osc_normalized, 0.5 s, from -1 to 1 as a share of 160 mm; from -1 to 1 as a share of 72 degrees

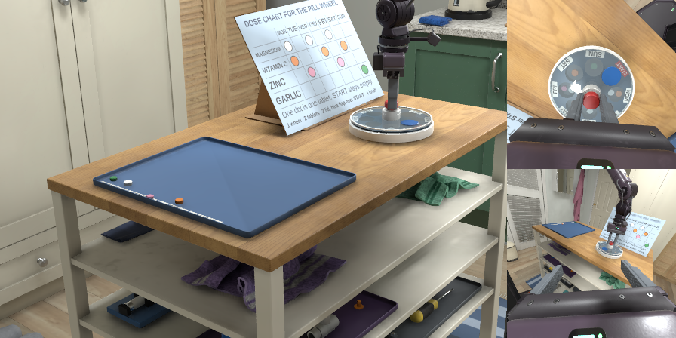R 356 -198 184, 9 97 -23, 96 -2 28, 110. L 533 207 71, 0 0 -100, -100 9 0, 30. Base. Camera -1182 375 564, 93 9 -36, 8 -100 -4

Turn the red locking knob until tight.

[0.003, 0.001, -0.001, 0.000, 0.000, 0.000, -1.00, 0.002, 0.002, -0.003, -0.003, 0.000, 0.005, 0.01, 0.000, 0.000, 0.000]
